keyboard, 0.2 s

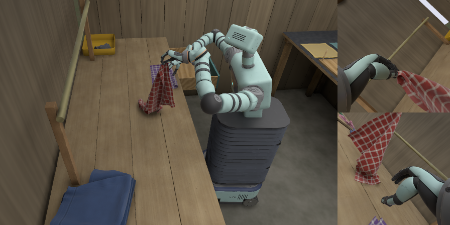R 44 939 1471, -39 87 -30, -70 -49 -51, 50, tips 13 8 105, 17 71 105, 3 71 105. L 2 702 1195, -59 80 14, 77 61 -18, 0, tips 14 -44 103, 19 -52 105, 6 -44 104. Base. Camera 1893, 2 66 75, 100 -4 0

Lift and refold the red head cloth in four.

-
